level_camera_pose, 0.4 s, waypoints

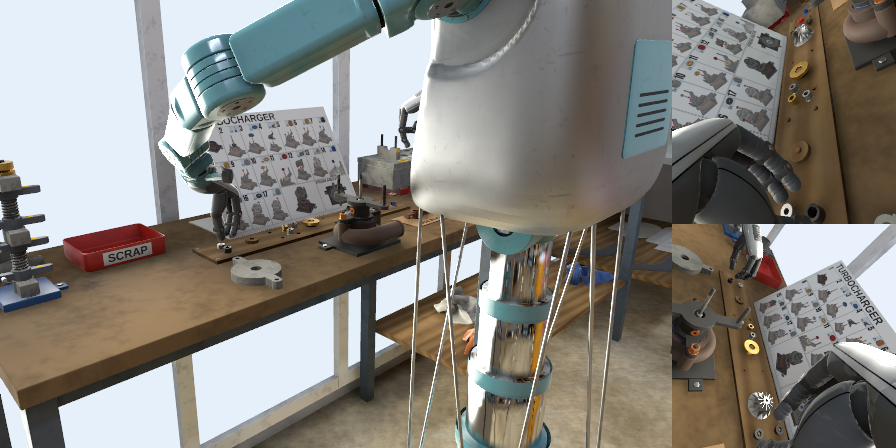R 191 204 1321, 0 100 0, -100 0 3, 11, tips 15 29 124, 15 65 125, 6 44 75. L -230 352 1081, 0 100 -1, -29 -1 -96, 21, tips 15 -29 124, 23 -65 125, 7 -65 125. Base. Camera 406, 0 30 95, 100 0 0
R548551580500600500400500503011t500500500i500500500m500500500 L442588520500600499471499404021t500500500i500500500m500500500 B500500500

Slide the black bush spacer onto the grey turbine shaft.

Rt500501500i500499500m500500499 L443595520499600500471500404021i500501500m500501500
